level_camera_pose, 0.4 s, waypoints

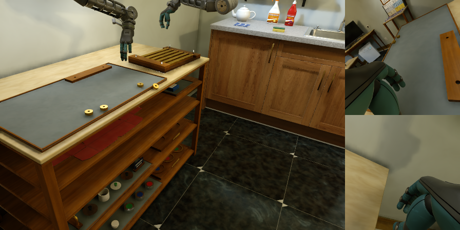R -38 321 1790, 0 100 0, -67 0 74, 26, tips 15 27 124, 24 67 125, 6 67 125, -10 40 66. L -236 393 1290, -2 100 -2, -6 2 100, 65, tips 15 -7 124, 23 -86 126, 6 -86 125, -10 -40 66. Base. Camera 1295, 2 50 87, 100 -5 0
R491580697500600500433500574026t500500500i500500500m500500500r500500500 L441598573498600498494502600065t500500500i500500500m500500500r500500500 B500500500

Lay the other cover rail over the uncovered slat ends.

Rm500499500r500500499 L419599560499600498444502583064r500500499
